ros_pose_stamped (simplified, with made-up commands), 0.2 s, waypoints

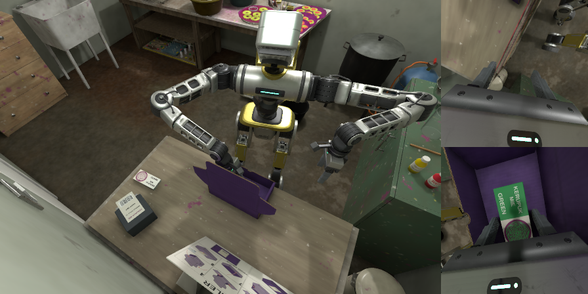R 409 -67 69, 12 39 -91, 96 -28 0, 70. L 334 251 180, 14 -14 -98, -99 0 -14, 74. Base. Camera 866 27 969, -57 -19 -80, -26 96 -5
right_pose: {position: {x: 0.4087, y: -0.0670, z: 0.0692}, orientation: {x: -0.782, y: -0.587, z: -0.167, w: 0.123}}
right_gripper: {position: 0.0704}
left_pose: {position: {x: 0.3337, y: 0.2511, z: 0.1802}, orientation: {x: -0.700, y: 0.707, z: -0.098, w: 0.001}}
left_gripper: {position: 0.0742}
base: {forward: 0.0000, left: 0.0000, turn_left: 0.000}

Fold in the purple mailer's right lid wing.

right_pose: {position: {x: 0.4091, y: -0.0676, z: 0.1002}, orientation: {x: -0.782, y: -0.587, z: -0.168, w: 0.122}}
left_pose: {position: {x: 0.3544, y: 0.2328, z: 0.1926}, orientation: {x: -0.686, y: 0.718, z: -0.115, w: -0.021}}
left_gripper: {position: 0.0712}
base: {forward: -0.0001, left: 0.0000, turn_left: 0.000}
